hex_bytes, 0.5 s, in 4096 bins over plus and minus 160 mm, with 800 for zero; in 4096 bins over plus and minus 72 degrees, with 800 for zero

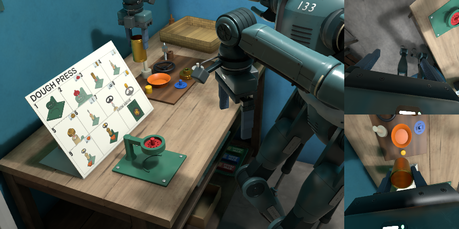R -162 553 1271, -1 100 1, 89 1 -46, 50. L 99 492 700, 0 100 0, -27 0 96, 110. Base. Camera 767, -4 56 83, 100 8 0

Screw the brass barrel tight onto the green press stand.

61BE2981880B7FD2D0A2C800800800800800800000800800800
